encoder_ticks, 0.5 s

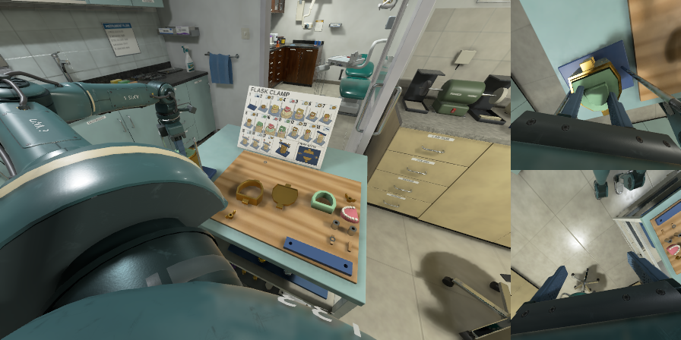R joints -20 138 36 111 -46 80 -139, 384 -244 326, 0 0 -100, 0 100 0, 110. L joints 62 111 -77 85 -79 77 -32, 225 676 135, 1 1 -100, -9 -100 -1, 44. Torso joints 438. Base. Head 50 40. Camera 83 66 515, 49 59 -65, 77 -64 0
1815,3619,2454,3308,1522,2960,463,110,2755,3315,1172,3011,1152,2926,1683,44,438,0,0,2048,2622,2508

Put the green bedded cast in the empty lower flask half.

1815,3619,2454,3309,1521,2960,464,110,2750,3309,1150,3009,1155,2900,1683,36,439,0,0,2048,2621,2508
